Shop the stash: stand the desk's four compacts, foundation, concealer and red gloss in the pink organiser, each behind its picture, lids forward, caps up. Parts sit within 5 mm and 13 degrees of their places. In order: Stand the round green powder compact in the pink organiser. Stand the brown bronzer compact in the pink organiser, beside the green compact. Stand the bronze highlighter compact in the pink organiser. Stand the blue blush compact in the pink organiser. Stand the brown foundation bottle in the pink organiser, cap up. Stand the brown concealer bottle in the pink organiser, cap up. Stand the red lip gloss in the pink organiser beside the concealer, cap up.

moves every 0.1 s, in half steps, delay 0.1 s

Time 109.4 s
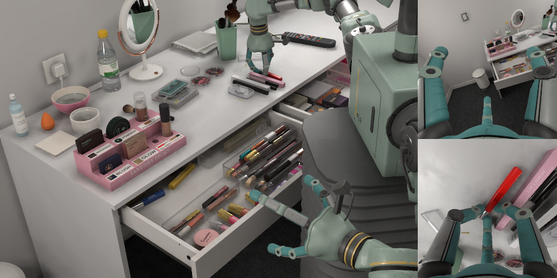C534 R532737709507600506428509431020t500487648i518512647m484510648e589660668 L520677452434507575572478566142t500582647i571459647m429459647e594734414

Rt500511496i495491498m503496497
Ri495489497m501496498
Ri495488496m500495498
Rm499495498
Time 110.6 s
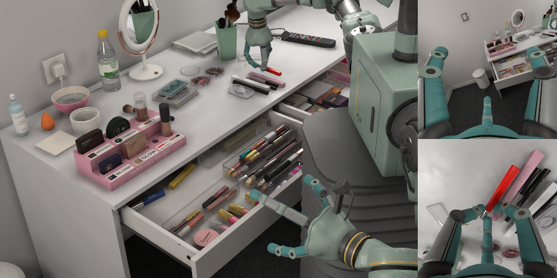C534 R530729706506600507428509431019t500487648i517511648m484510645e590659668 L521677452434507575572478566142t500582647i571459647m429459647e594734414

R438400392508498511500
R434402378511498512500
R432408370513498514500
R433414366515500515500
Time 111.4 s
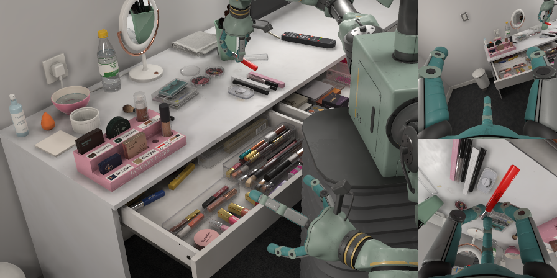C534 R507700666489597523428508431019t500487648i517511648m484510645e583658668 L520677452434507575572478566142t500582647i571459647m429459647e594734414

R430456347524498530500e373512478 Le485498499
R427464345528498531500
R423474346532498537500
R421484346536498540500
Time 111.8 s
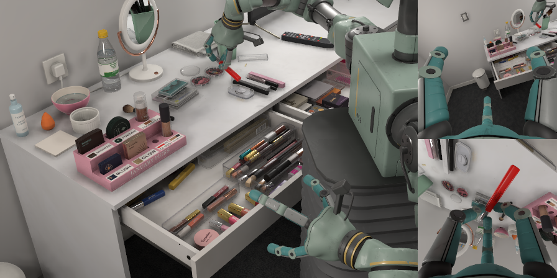C534 R494693642473589536428506431019t500487648i517511648m484510645e565659665 L520677452434507575572478566142t500582647i571459647m429459647e594734414

R416496349539496545500
R412506352542496549500
R408518363545494552500
R407532377547494554500
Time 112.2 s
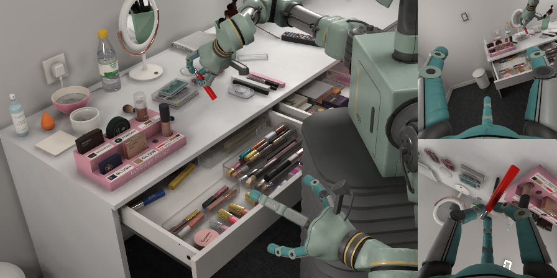C534 R479692618451569554428504430019t500487648i517511648m484510645e537656652 L520677452434507575572478566142t500582647i571459647m429459647e593734414

R404544394549492556500
R397558412553492561500e377504336
R399568430554492561500e393526333
R413572452549492554500e419558357
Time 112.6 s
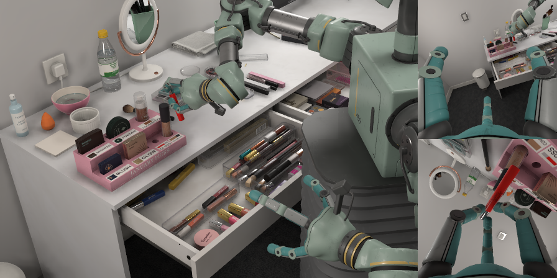C534 R460698602433530567430501429019t500487648i517511648m484510645e513649628 L520677452434507575572478566142t500582647i571459647m429459647e593734414

R439572469536494540500e448584400
R470564483521496523500e477586454 Le489498496
R495548493e494572489
R509532496e502552510
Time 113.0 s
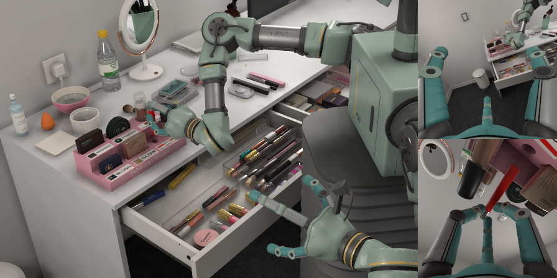C534 R447708598427500568432500427019t500487648i517511648m484510645e502655604 L520677452434507575572478566142t500582647i571459647m429459647e594734415

hold
R513502493
hold
hold
hold
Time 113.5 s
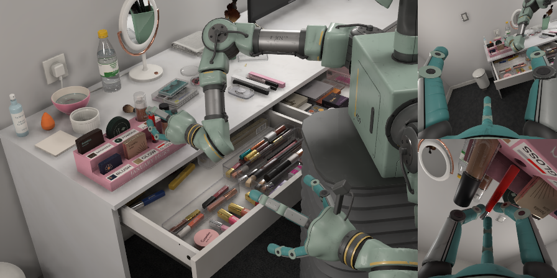C534 R448711598427500568432501427019t500487648i517511648m484510645e501659604 L520677452434507575572478566142t500582647i571459647m429459647e594734414

R513502493498500500500
R513506493496500503500
R513512493495500505500
R511512496
R511512494
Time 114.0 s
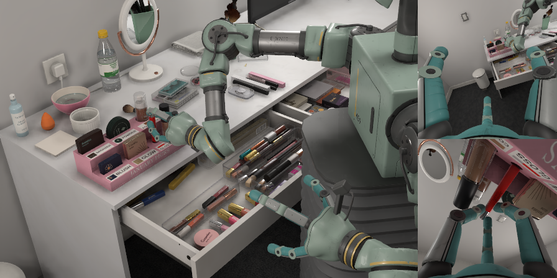C534 R448713598427500568432498427019t500487648i517511648m484510645e501659604 L520677452434507575572478566142t500582647i571459647m429459647e594734414

R511512494
R513512493
R513512495
R511512496
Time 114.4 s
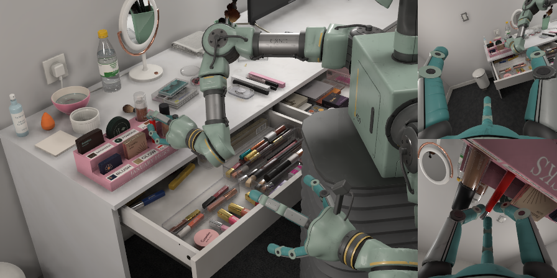C534 R448715598427500568432497427019t500487648i518510648m484510645e501662603 L520677452434507575572478566142t500582647i571459647m429459647e594734414

R511512496
R511512494
R511512494
R511512494
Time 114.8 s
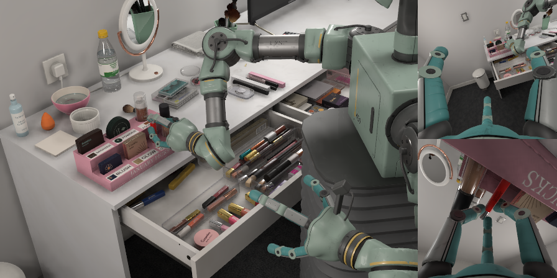C534 R448718598427500568432497427019t500487648i518510648m484510645e501664603 L520677452434507575572478566142t500582647i571459647m429459647e594734414

R511510496
R511508496
hold
hold
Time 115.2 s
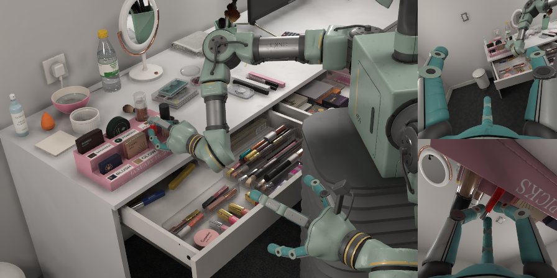C534 R448719598426500568432497426019t500487649i517510647m483510646e501666603 L521677452434507575572478566142t500582647i571459647m429459647e594734414

R510498498e500502498
R512498498
R511498496
hold
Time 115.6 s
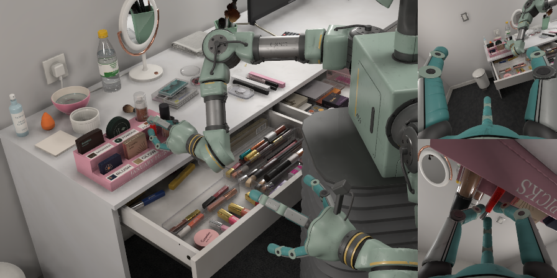C534 R448719598426500568432497426019t500487649i517511647m483510646e501665602 L520677452434507575572478566142t500582647i571459647m429459647e594734414

R511498496
hold
Rt500496499i505503500m495503500
Rt500495499i504502499m496502499
Rt500495499i504502499m496502499
Rt500495499i505502500m495503500
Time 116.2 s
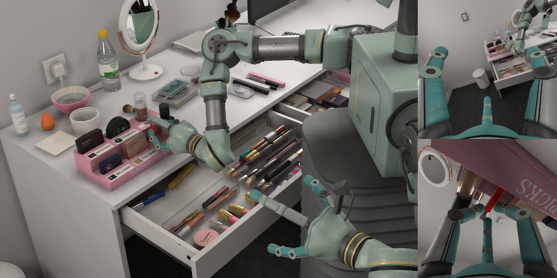C534 R448719598427500568432497427025t500484648i519512647m480512645e501665602 L520677452434507575572478566142t500582647i571459647m429459647e594734414

Rt500495500i505502500m496502501
Rt500498500
Rt500501500m499500501
hold
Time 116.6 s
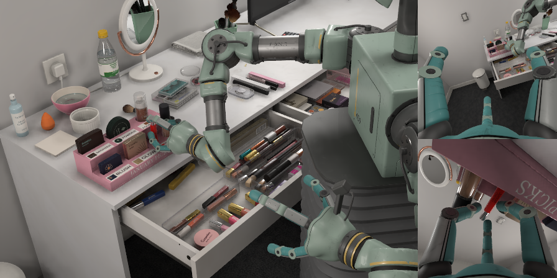C534 R448719598427500568432498427035t500479647i524514647m476514646e501665602 L520677452434507575572478566142t500582647i571459647m429459647e594734414

hold
hold
hold
hold
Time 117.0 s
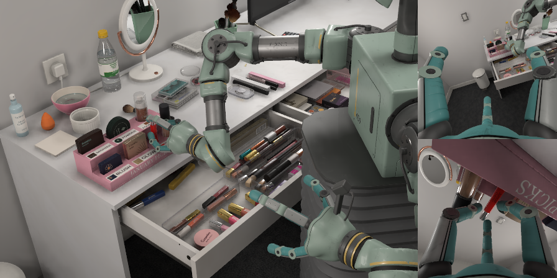C534 R448719598427500568432498427035t500480647i525514647m476514646e501665602 L520677452434507575572478566142t500582647i571459647m429459647e594734414

R512498498
hold
hold
R511496496
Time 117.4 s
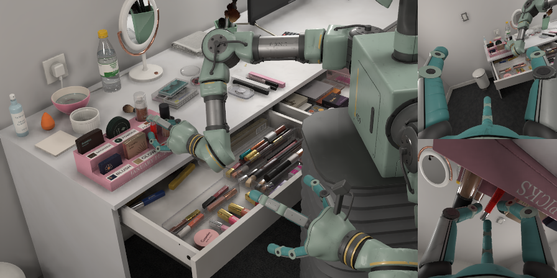C534 R448719598427500568432497427035t500481647i525514647m476514646e501665602 L520677452434507575572478566142t500582647i571459647m429459647e594734414

hold
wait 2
R521496484
R533494471
R549484458498500498500
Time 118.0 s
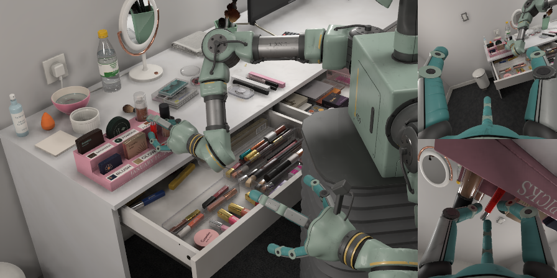C534 R448719598427500568432498427035t500481647i525514647m476514646e501664602 L520677452434507575572478566142t500582647i571459647m429459647e594734414

R557472456495500495500e490456449
R562446472489500488500e502430487 Le487498496
R562426492482500483500e516416542
R557408509477502478500e531410586
